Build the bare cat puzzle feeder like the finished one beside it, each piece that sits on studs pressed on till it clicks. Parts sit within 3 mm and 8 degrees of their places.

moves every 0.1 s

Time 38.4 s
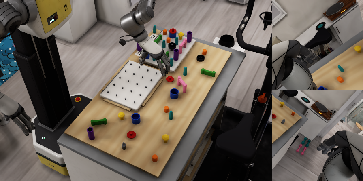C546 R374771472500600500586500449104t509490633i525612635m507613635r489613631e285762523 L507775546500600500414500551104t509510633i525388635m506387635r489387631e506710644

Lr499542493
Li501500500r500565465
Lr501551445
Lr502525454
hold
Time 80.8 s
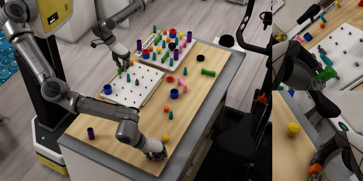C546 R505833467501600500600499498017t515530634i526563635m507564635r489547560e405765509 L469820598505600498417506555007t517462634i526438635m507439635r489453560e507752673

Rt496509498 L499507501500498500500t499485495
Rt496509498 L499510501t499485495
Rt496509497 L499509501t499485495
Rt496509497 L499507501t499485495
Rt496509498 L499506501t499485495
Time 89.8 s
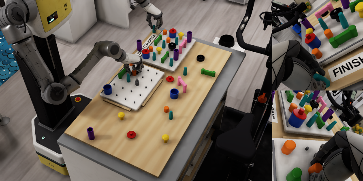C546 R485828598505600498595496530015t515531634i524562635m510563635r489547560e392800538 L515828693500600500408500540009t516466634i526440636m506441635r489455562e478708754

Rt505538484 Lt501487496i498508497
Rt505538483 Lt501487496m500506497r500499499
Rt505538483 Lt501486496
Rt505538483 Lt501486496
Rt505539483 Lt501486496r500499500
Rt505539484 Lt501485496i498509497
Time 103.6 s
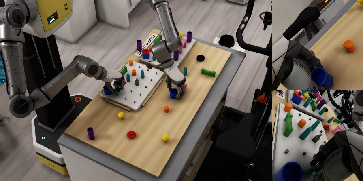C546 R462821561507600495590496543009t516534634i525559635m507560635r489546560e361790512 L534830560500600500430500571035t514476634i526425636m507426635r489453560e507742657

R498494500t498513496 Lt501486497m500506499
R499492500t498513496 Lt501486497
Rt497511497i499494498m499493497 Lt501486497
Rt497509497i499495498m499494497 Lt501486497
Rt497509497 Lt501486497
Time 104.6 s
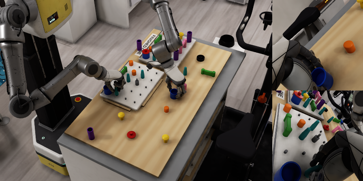C546 R462821561506600495590496543010t516533634i526559636m507560635r489546560e361790511 L534830560500600500430500571035t514476634i526425636m507426635r489453560e507742657

R499506501t497510497 Lt501486497
R499505501t497510497 Lt501486497
R499503501t497510497 Lt501486497
Rt497510497
Rt497510497
Rt497510497
Rt497510497
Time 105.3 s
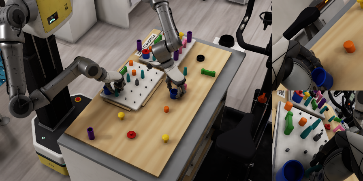C546 R462823561506600496590496543010t516533634i526559636m507560635r489546560e361791512 L534830560500600500430500571035t514476634i526425636m507426635r489453560e507742657

R500501500t498515496i498493497m499492496
R499503500t498516495
R499506500t498516495
R498509500t498518494i498492497m499491496
R498512500t498520493i498491496m499490495
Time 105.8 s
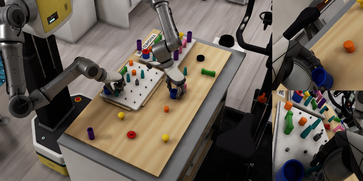C546 R462824561507600496590496543009t516534634i525559635m507559635r489546560e360791512 L534830560500600500430500571035t514476634i526425636m507426635r489453560e507742657

R498514499t499522493i498490496m499489495
R498515499t502523493m499490496
Rt502523492
Rt502523492m500490496
Rt502523492
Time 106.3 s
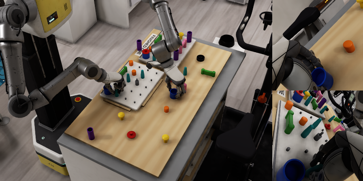C546 R462824561508600495590495543008t516534633i525558635m506559634r489546560e360791513 L534830560500600500430500571035t514476634i526425636m507426635r489453560e507742657

Rt502522493m500491496
R498509500t501510497i499495498m500495498 L500493500
R499502500t500499500i499500500m499500500 L499484501
R500499501i500501500 L496474505
Rm500501500 L490465511500501500500
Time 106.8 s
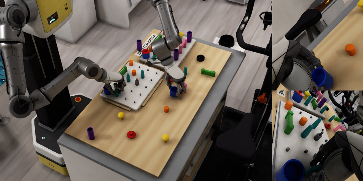C546 R462824561506600496590496543011t516532634i525559635m506559635r489546560e361791512 L534825561500600500430500571035t514476634i526425636m507426636r489453560e509738659

R499495500t500500499i500501500m500502500 L482463519500503500500
R499487500t500499500i500502500m500503500 L476466526500504500500
R501482495t499495500i500506500m500506500r500499501 L471475533501505501500
R502483487t499492501i500513500m500512501r500498505 L468482537501506501500
R505487475501501501500t498490500i500515500m501514500r500498508 L465490539500507501500
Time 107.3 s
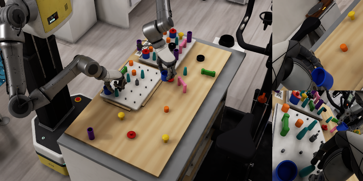C546 R463818558506600495590496543023t515527634i526567635m506567635r489545562e361788509 L522810575501600500436501576035t514476634i526425636m507426636r489453560e513726676

R508492464502502502500t498489500i500514500m501514500r500499508 L464495540500508501500
R509496456502503503500t498489500i500512500m501513500r500499506 L463499540501508501500
R510499452502503503500i500509500m500510500 L463501540501507501500
R509502454501502502500 L463504540501507501500
R508505458501502502500t500499500m500502500r500500501 L464506540501507501500
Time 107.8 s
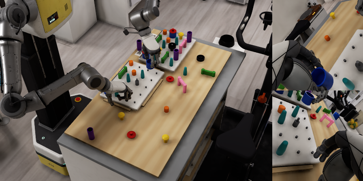C546 R467817536502600499592499539055t513514634i526585635m506585635r489543571e360776500 L504809596501600499446501584035t514476634i526425636m507426636r489453560e512724695

R506508469t500502500 L467511537501506501500
R504511482500501501500 L471516532500505501500
R501510492 L478518523500504501500
L487518514
L494514507501501500500
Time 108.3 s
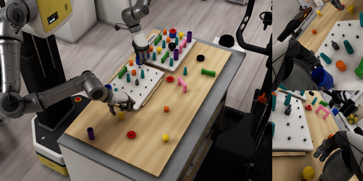C546 R469821526500600500593500538054t513516634i526585635m507586635r489543571e360774499 L492816610500600499453501588035t514476634i526425636m507426636r489453560e509728707

hold
R499499500
hold
hold
R499504501t501504500i500496500m500497500 L498502500499500499500
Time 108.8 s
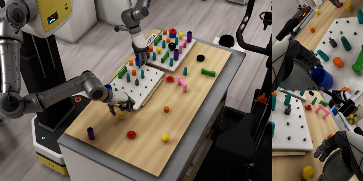C546 R469821526500600500593500538054t513516634i526585635m507586635r489543571e360774499 L492818611500600500453500589035t514476634i526425636m507426636r489453560e509729707

R499511501t501505500i500495500m500495500 L497507499498500498500
R499515502i500495500 L498509499498500498500
R499515502t501504500i500495500m500495500 L499508500
R499511500t501504500i500495500m500496500 L499507501
R499506500i500496500m500496500 L499506501
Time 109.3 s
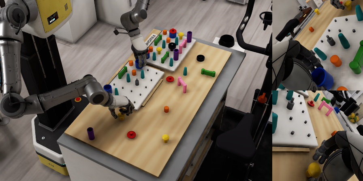C546 R468828526500600500593500538039t514523634i526577635m507578635r489543571e359777501 L491823611502600498454503589035t514476634i526425636m507426636r489453560e508734707

Rt501503500i500496500m500496500 L499505501
Rt501503500i500496500m500496500 L499505501
Rt501503500i500496500m500496500 L499504500m499507497
Rt501503500i500496500m500496500
Rt501503500i500496500m500496500
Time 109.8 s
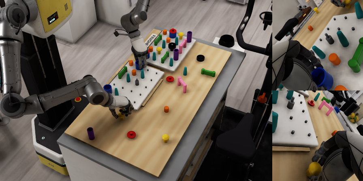C546 R468828527500600500593500538029t515527634i526571635m507572635r489543571e359778501 L491825610502600498454503589035t514476634i526425636m506426635r489453560e508735707

Rt501503500i500496500m500496500
Rt500499500i500499500m500496500
Rt500502500i500499500m500499500
Rt501509498i499497499m500498499r500500498
Rt501515497i499494498m500496498r500500497
Rt501515497i499493498m500495498r500500497
Rt501514497i499492498m500493498r500500497 L499501501t503474493i498513496m500511496r500501501
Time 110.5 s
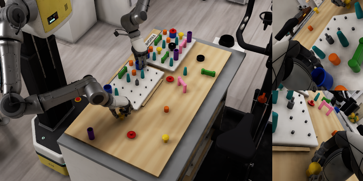C546 R468828526500600500593500538025t515529634i526569635m507570635r489543569e359778501 L491825610502600498454503588035t514476634i526425636m506426635r489453560e508735707

Rt501513497r500500497 L499503501t505461486i497520494m500518493
Rt501513497r500500497 L499506502t505460485i497521493m500518492
Rt501513497m500493497r500501497 L499509502t505459484i497523493m500520492
R500500500t501514497r500501497 L499512502t505460484r500499499
Rt501514497r500501497 L499514502500500500500t505459484
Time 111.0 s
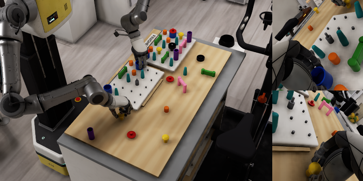C546 R468828527500600499593500538025t515529634i526569635m507570635r489544564e359778501 L492826611503600498454503589033t514475633i526425635m507427634r489454561e508736707

Rt501514497r500501497 L499515502t505459484
Rt501514496 Lt505459484
Rt501514496r500501499 Lt505459484m499519493
Rt501514496r500502499 Lt505459484
Rt501514497 Lt504461485i497521493m499518493
R500493501t501514497 L498508502t502480495i498510497m500509497
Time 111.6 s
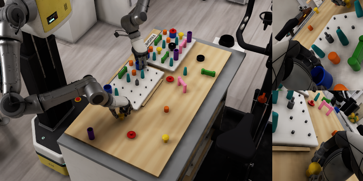C546 R468828526500600500593500538025t515528634i526569635m507569635r489547560e360778501 L492826611503600497454504589032t514475634i527426635m507427634r489453560e508737707

R501482503t501514497 L498501501t500501500i499500500m501500500
R504471510t501514496 L497499500i500499500
R507463519t501514496 L497499500m500499500
R510464531t501514496m499494498 L497494502t500499500i500499500
R514469541500499500500t501514497 L498485503t500500499i500498500m500499500
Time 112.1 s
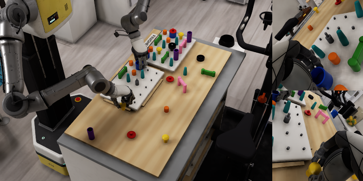C546 R472814534500600499593500538025t515528634i526569635m507569635r489547560e365775499 L492825611503600498454503588038t514478634i527423635m507424634r489453560e508736707

R518477549t501514497 L498477507500499500500t499504500i500495500m500496500r500501501
R520484551501499500500t501514497 L498472514t499507500i499491500m500491500r500502505
R520490554501498500500t501514497 L498473524500498501500t499505501i498492500m500491501r500503507
R520494554t501514497 L499477534500497501500i499496500m500495501r500503507e489472530
R520497554500499499500t501514497 L499485542501495501500i500501500r500501506
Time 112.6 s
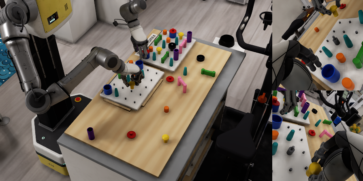C546 R483807560500600500592500540025t515528634i526569635m506569635r489547560e386779508 L492813620502600498451503587053t513483634i525414635m507415635r489456567e505724717

R520498554500499499500t500514496 L498491546501494501500
R520499553500498500500t500514496 L498496548501495501500
R519499553t500514496 L498500549501495501500r500500501
R519500552500499499500t500514497 L498504546501495501500
R519501551500499499500t500514497 L497506541501495501500
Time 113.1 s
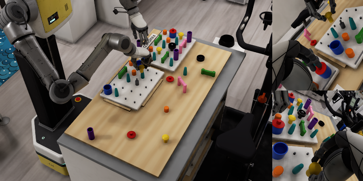C546 R496807588500600500591500542024t515529634i526569635m506569635r489547560e407783525 L492811645501600499442501582052t513484634i526415635m507415635r489457571e493714739

R516507544t500514497 L498509531
R513514534501499499500t500514496 L498511519501498500500
R508520521t500514496 L498509509
R503522510t500514496
R499517503t500514497
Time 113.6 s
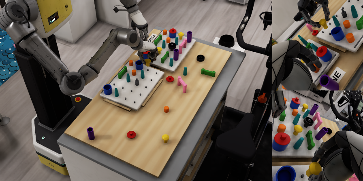C546 R503815604500600500590500543024t515529634i526569635m506569635r489547560e414786538 L492816655500600500440500580052t513484634i526416635m507415635r489457571e488713745

R498508500t500514497
Rt500514497
Rt500514496i499493498
Rt500514496
Rt500514496 L499499500
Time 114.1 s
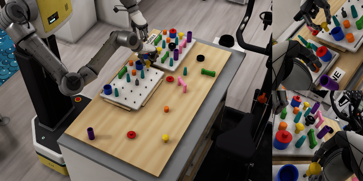C546 R503817604500600500590500543024t515529634i526569635m506570635r489547560e413787538 L492816655500600500440500580052t513484634i526416635m507415635r489457571e488713745

Rt500514497
R498498498t499514497
Rt499514497
Rt499514496
Rt499514496
Rt499514496
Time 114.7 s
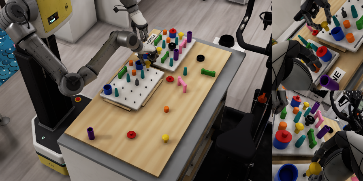C546 R503817604500600501590499543025t515529634i526569635m506569635r489547560e413787538 L492816655500600500440500580052t513484634i526416635m507415635r489457571e488713745

R499500500t499514496 L499501499t500497500i500502500m500502500
R499504500t499514497 L499509499t501495500i500505500m500505500
R498508501t499514497 L499516498t501495500i500505500
R498509501t499514497 L498519499t501495500i500505500m500505500
R499508500t499514496 L498516499500500500500t501496500i500505500m500505500
